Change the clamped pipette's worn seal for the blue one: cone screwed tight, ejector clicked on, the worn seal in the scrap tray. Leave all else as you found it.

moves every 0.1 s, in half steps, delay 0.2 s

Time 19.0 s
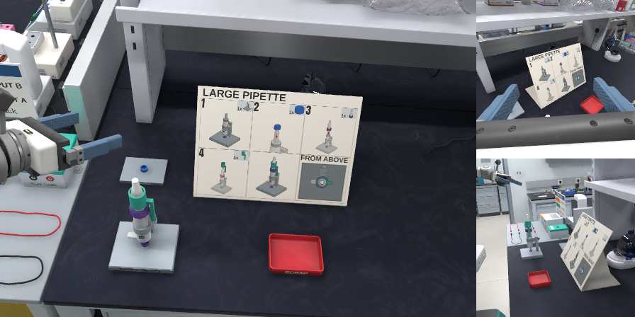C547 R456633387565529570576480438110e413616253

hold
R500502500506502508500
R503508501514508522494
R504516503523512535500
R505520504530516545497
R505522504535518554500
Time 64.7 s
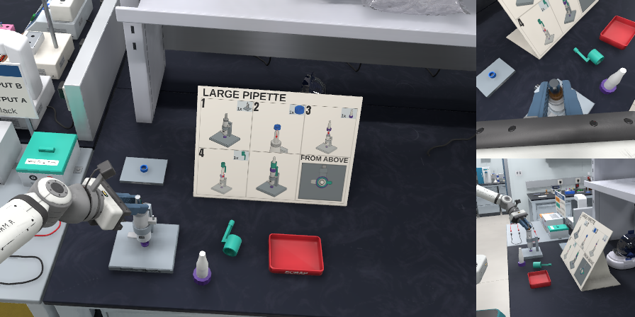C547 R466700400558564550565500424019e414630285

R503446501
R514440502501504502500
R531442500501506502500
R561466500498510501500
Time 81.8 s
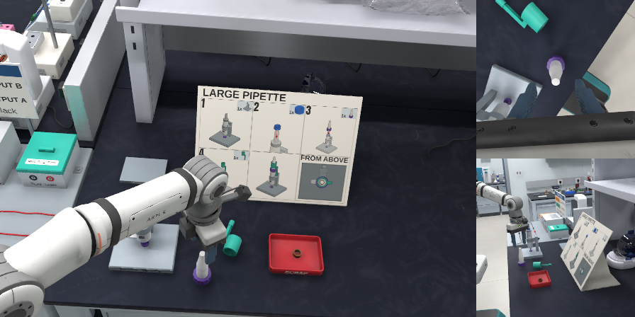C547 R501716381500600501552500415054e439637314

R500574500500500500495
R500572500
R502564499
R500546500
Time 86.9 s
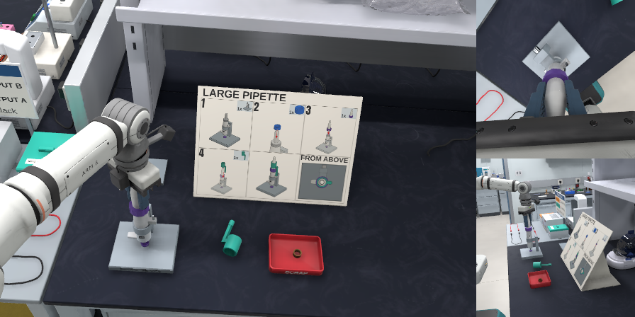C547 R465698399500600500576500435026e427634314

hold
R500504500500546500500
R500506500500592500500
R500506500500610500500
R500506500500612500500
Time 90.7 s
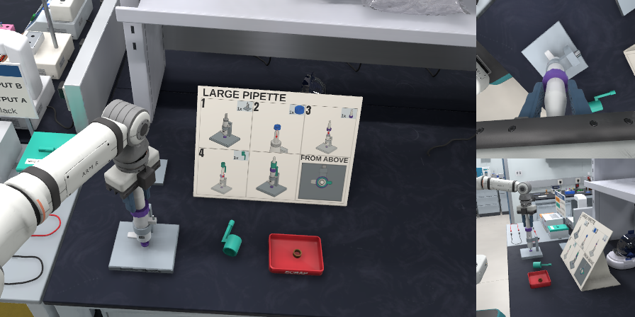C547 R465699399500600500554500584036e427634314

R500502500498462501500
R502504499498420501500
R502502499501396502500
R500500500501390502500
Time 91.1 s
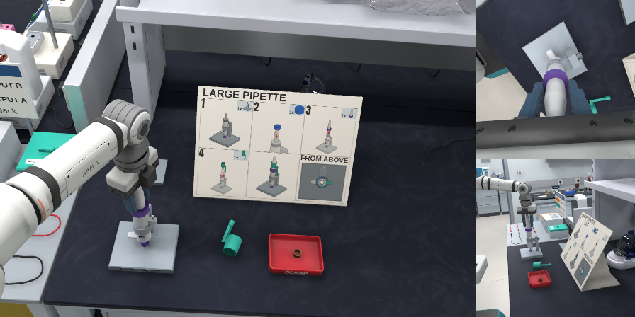C547 R465699399500600500517500599036e427634314

R500500500500388500500
R500500500500388500500
R499498498500390500500
R499498498500390500500
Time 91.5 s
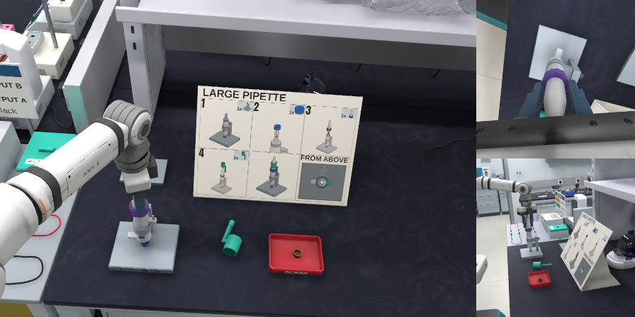C547 R465699399500600500439500579036e427634314

R500500500500388500500
R500500500500388500500
R500500500500390500500
R500500500500390500500
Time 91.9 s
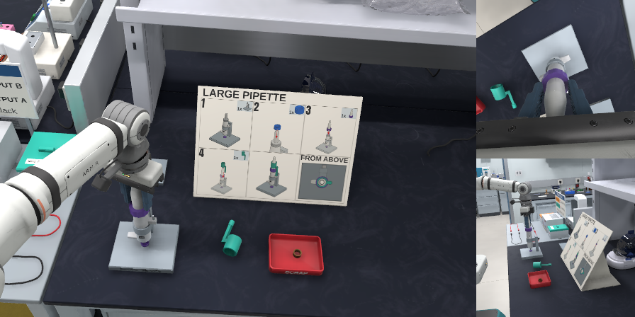C547 R465699399501600500400501508036e427634314

R500500500500388500500
R500498500500388500500
R500498500500390500500
R500500500500390500500
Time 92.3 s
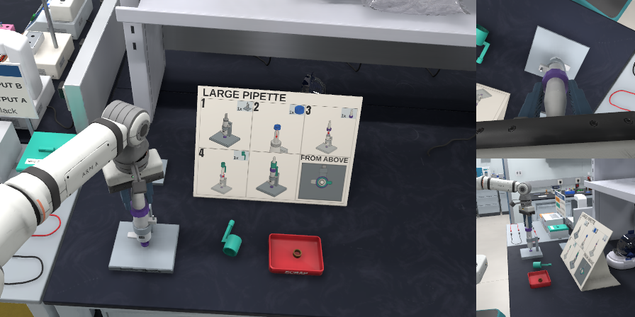C547 R465699399501600500421501439036e427634314

R500500500500388500500
R500498500500388500500
R500498500501390502500
R500500500499390503500
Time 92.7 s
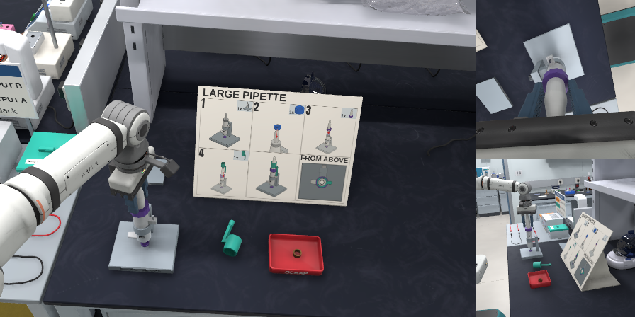C547 R465699399500600500502500400036e427634314

R502500499500388500500
R500500500500392500500
R499498498500426500500
R500500500500470500500
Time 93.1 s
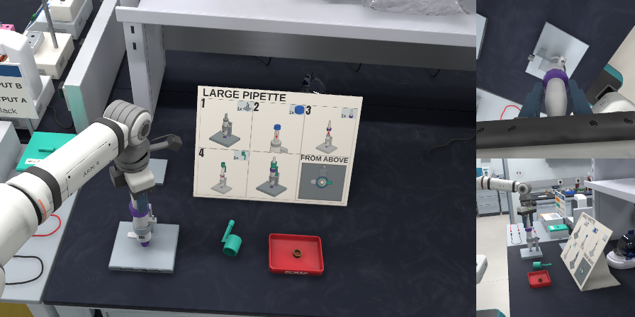C547 R465699399500600500572500431036e427634314

hold
R500500500500500500464
hold
hold
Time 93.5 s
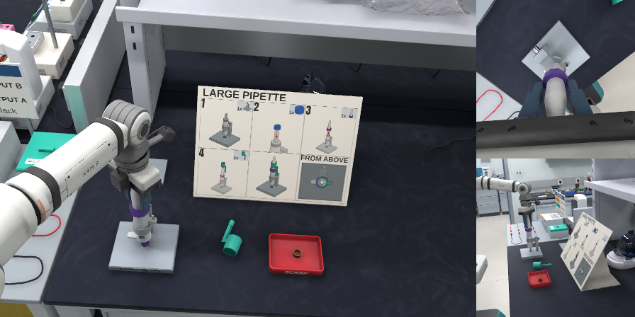C547 R465699399500600500577500436036e427634314

hold
hold
hold
R500500500500504500500
R500500500500538500500
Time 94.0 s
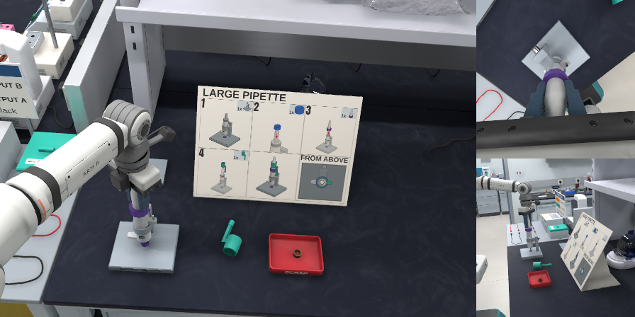C547 R465699399500600500576500436026e427634314

R500500500500582500500
R500500500500606500500
R500500500500610500500
R500500500499610498500
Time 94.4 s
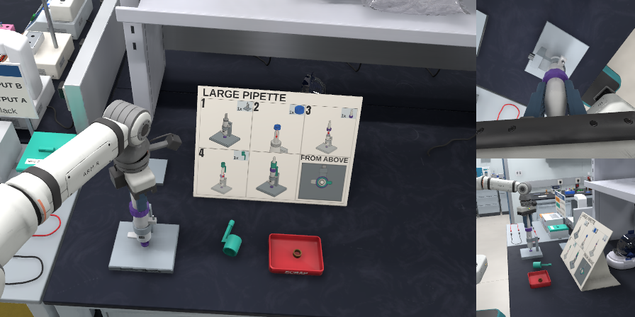C547 R465699399500600500536500407026e427634314

R500500500499610498500
R500500500499612498500
R500500500499612498500
R500500500499612498500
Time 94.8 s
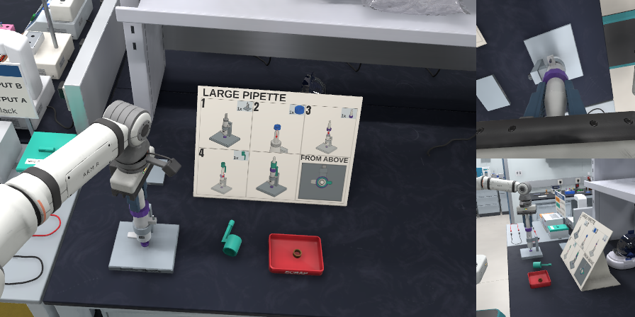C547 R465699398500600501446500416026e427634314

R500500500499610498500
R500500500497610499500
R500500500497612499500
R500500500497612499500
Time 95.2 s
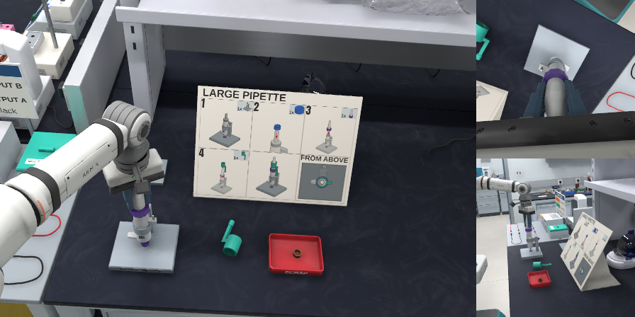C547 R465699398500600501404500473026e427634314

R500500500497612499500
R500500500498612501500
R500500500498610501500
R500500500498610501500
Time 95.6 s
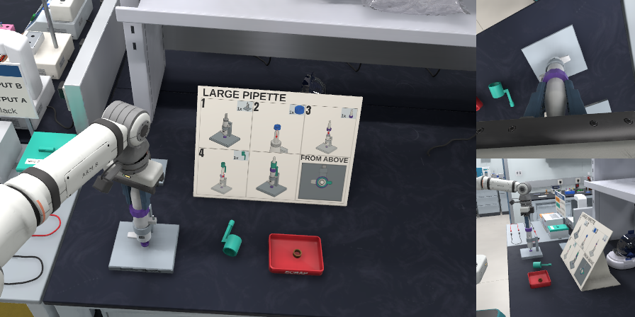C547 R465699398500600501415500553026e427634314

R500500500498612501500
R500500500498612501500
R500500500498612501500
R500500500498610501500
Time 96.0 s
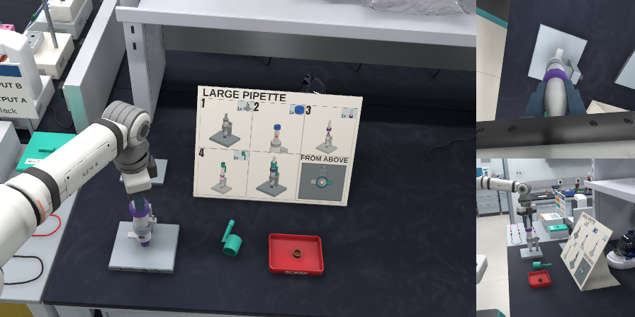C547 R465699399500600500492500600026e427634314

R500500500498608501500
R500500500498574501500
R500500500498530501500
hold
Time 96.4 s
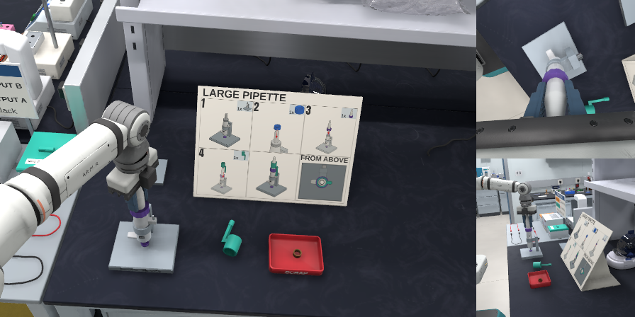C547 R465699399500600500553500585026e427634314

hold
R500500500498500501510
hold
hold
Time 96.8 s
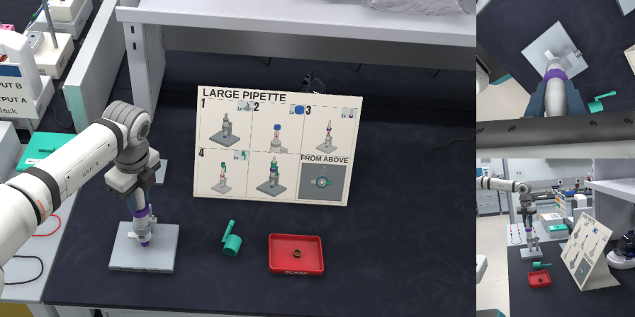C547 R465699399500600500554500584033e427634314

hold
R500498500500496500500
R500498500500462500500
R500500500500420500500
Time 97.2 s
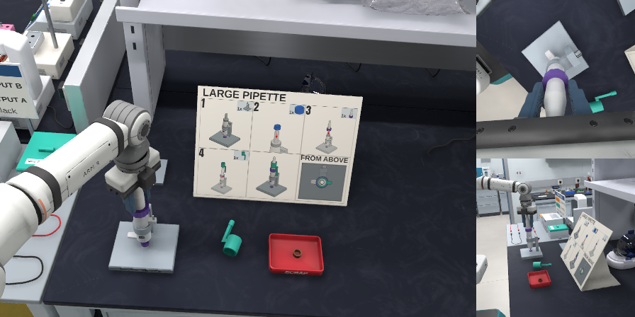C547 R465699399500600500553500585036e427634314

R500500500501396502500
R500500500501390502500
R501500497500388500500
R501500497500388500500
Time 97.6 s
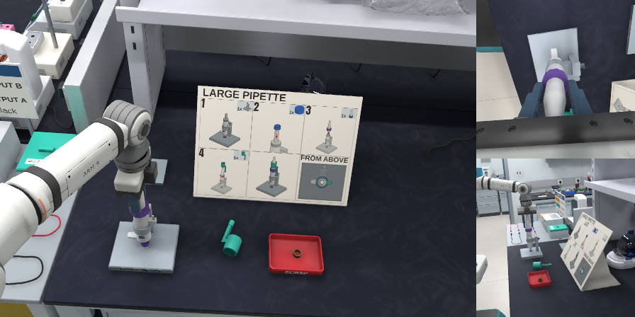C547 R465699399500600500486500599036e427634314

R500498500500388500500
R500500500500390500500
R500500500500390500500
R500500500500388500500
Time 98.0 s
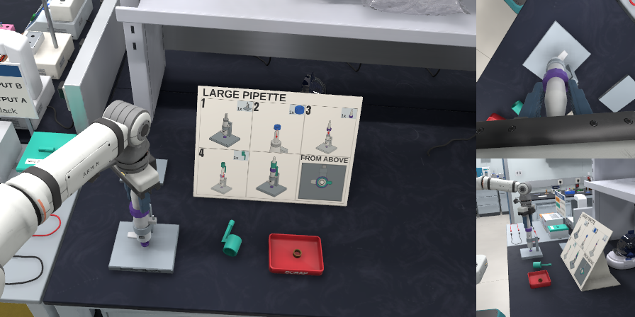C547 R465699399500600500417500556036e427634314

R500500500500388500500
R500500500500390500500
R500498500500390500500
R500498500500390500500
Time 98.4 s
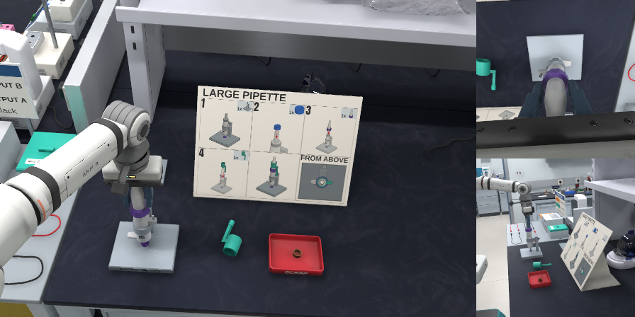C547 R465699399501600500406501467036e427634314

R500500500500388500500
R500500500500388500500
R500500500500390500500
R500500500500390500500
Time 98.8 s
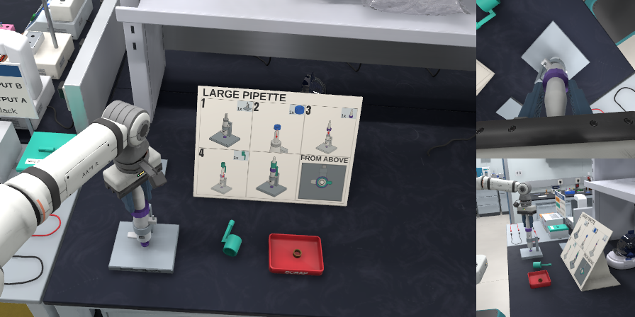C547 R465699399501600500452501412036e427634314

R500500500500388500500
R500500500500388500500
R500500500500390500500
R500500500501392502500
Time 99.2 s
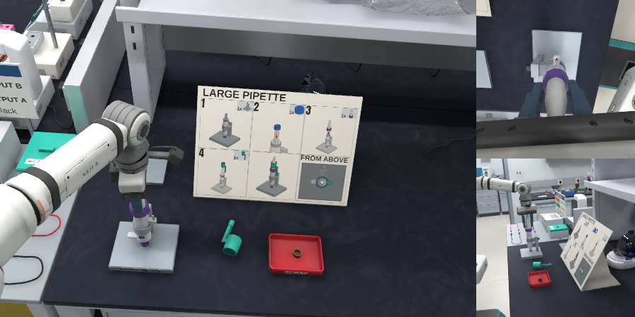C547 R465699399500600500532500405036e427634314

R500500500501426502500
R500498500500470500500
hold
R500500500500500500464
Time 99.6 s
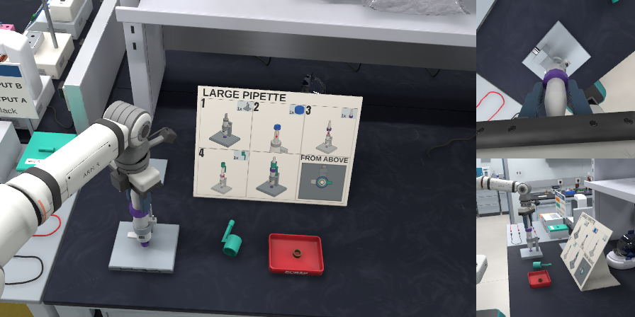C547 R465699399500600501576500435036e427634314

hold
hold
hold
R500500500500504500500
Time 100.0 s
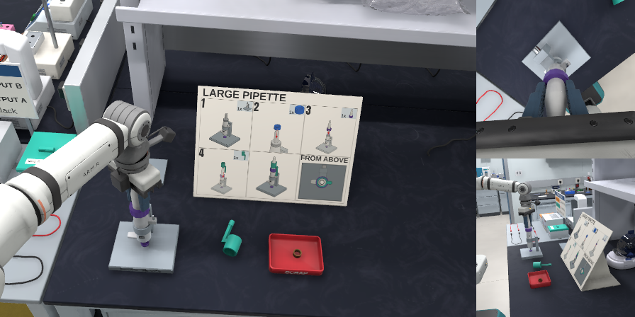C547 R465699399500600501576501435026e427634314

R500500500500538500500
R500500500500582500500
R500500500500606500500
R500500500499610498500
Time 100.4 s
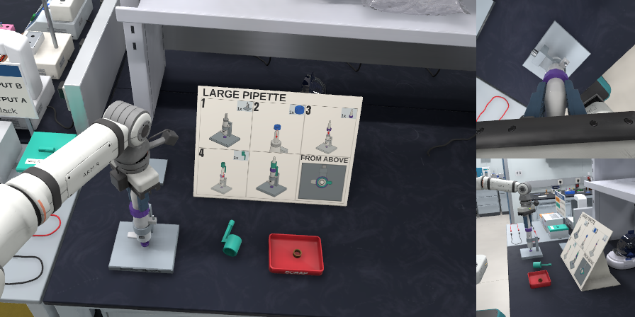C547 R465699399500600501554501416026e427634314

R500500500499610498500
R500500500498610501500
R500500500498612501500
R498500501497612499500
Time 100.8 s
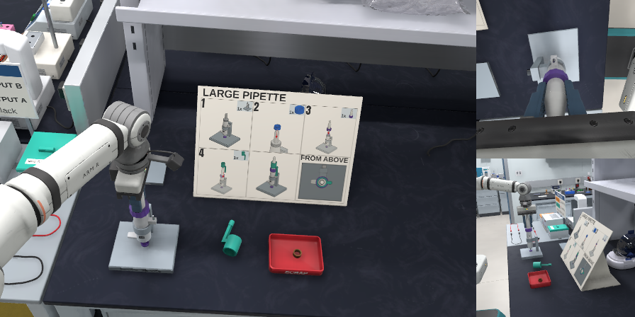C547 R465699399500600501475501403026e427634314

R498500501497612499500
R498500501498610501500
R500500500498610501500
R500500500498612501500
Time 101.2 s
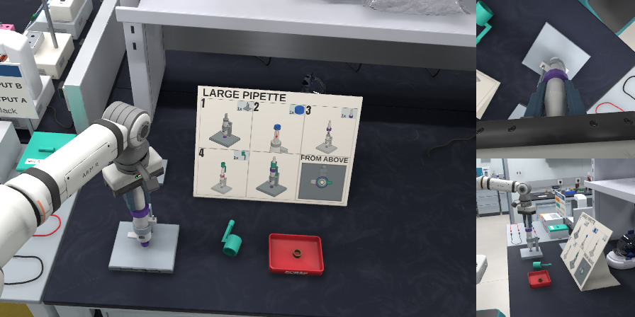C547 R465699398500600501411501454026e427634314

R501500502498612501500
R501500502498610501500
R501500502498610501500
R501500502498612501500
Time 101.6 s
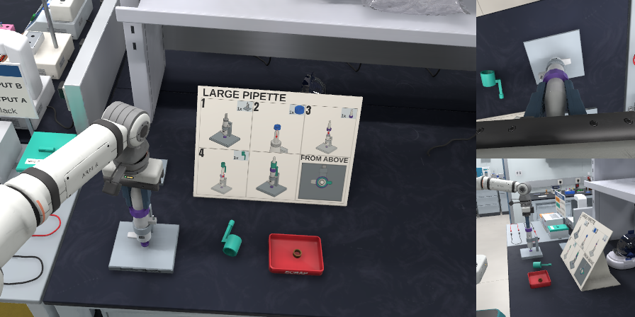C547 R465699398500600500410500543026e427634314

R501500502498612501500
R501500502498612501500
R501500502498612501500
R501500502498612501500
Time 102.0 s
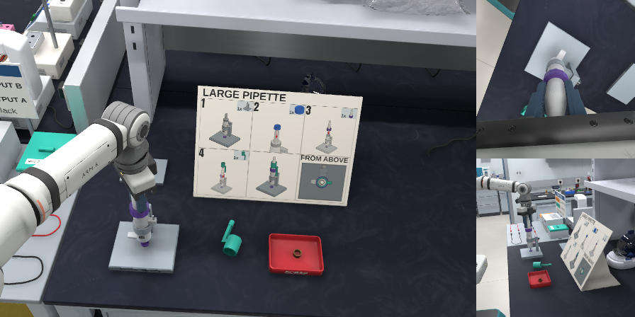C547 R465700398500600500462500592026e427634314

R503500501498610501500
R502500499500608500500
R502500499500574500500
R502500499500530500500
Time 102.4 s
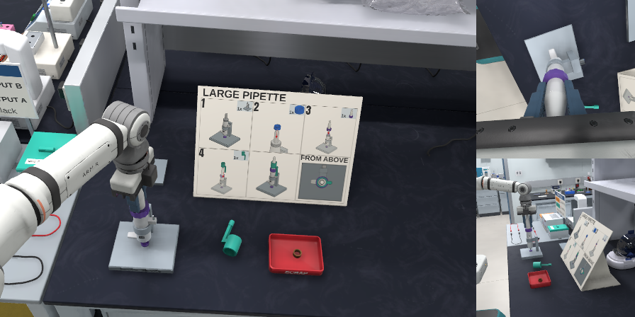C547 R465700399500600500542500591026e427634314

hold
hold
R502500499500500500510
hold
hold
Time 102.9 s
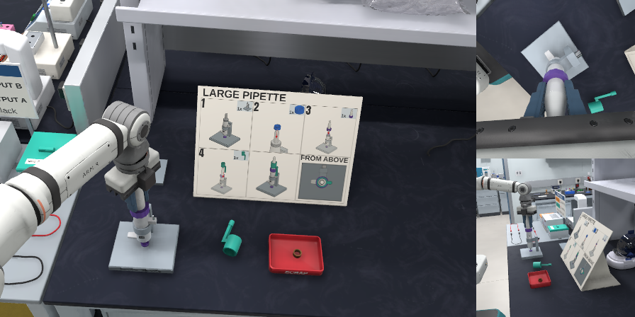C547 R465700399500600500554500584026e427634314

hold
R500500500498482501500
R500500500498440501500
R500500500500404500500
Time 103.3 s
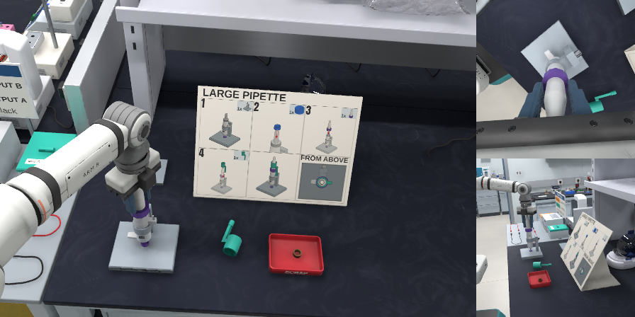C547 R465700398500600500550500587036e427634314

R499498498501390502500
R500498500501390502500
R500500500500390500500
R500500500500388500500
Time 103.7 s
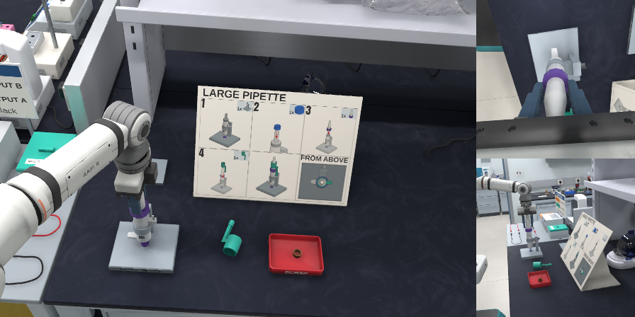C547 R465700399500600500476500597036e427634314

R500500500500388500500
R500500500500390500500
R500500500500390500500
R500498500500388500500
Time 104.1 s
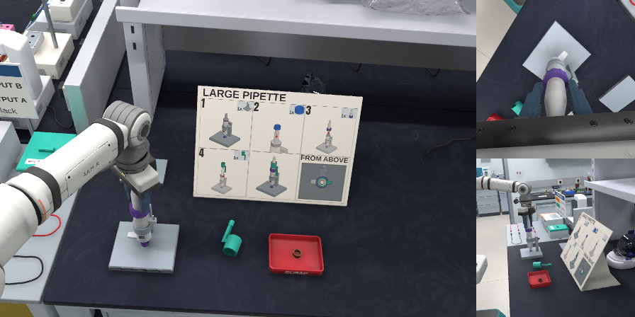C547 R465700399500600500412500547036e427634314

R500500500500388500500
R500500500500390500500
R500500500500390500500
R500500500500388500500
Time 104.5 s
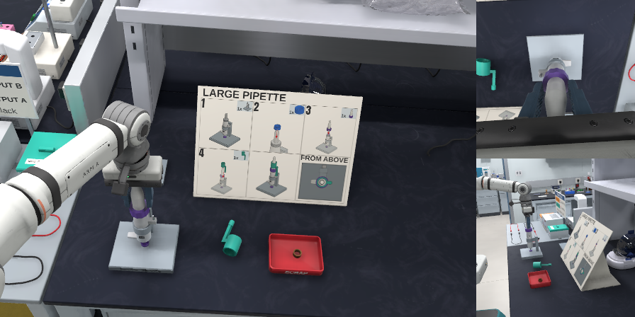C547 R465700399501600500403501477036e427634314

R500500500500388500500
R500498500500390500500
R500498500500390500500
R500500500500388500500
